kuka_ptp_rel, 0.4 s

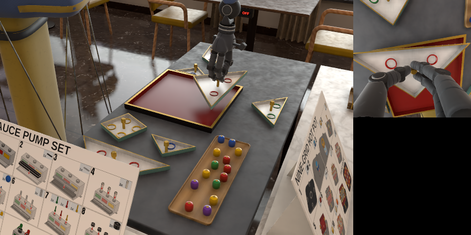R joints 99 33 -127 105 -60 2 -74, 709 -205 121, -5 -3 -100, -59 -80 5, 0, tips 0 -14 176, 15 5 176, -15 13 178. Torso joints 829. Base. Camera 589 -1496 737, -3 85 -53, 100 5 2

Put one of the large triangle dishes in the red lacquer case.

PTP_REL {A1 -3.62, A2 2.43, A3 1.44, A4 0.13, A5 -0.59, A6 -3.37, A7 -4.95}
GRIP(0.0)
SET_torso({t1 1.2})
